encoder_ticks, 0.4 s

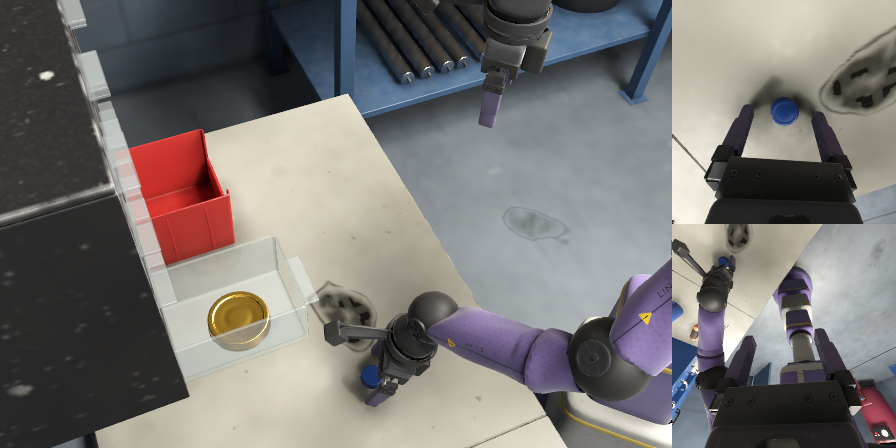R joints 98 6 -79 86 -84 102 -98, 325 50 384, 0 0 -100, 0 -100 0, 68. L joints 25 34 -48 64 31 -48 42, 377 253 17, 33 9 -94, 25 -97 0, 68. Torso joints 578. Camera 253 706 958, 23 -57 -79, -92 -38 0
3159,2115,1153,3032,1092,3212,931,68,2332,2439,1506,2773,2401,1497,2527,68,578

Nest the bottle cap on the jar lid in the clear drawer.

3159,2115,1153,3031,1093,3212,931,68,2340,2430,1504,2753,2398,1501,2521,29,578
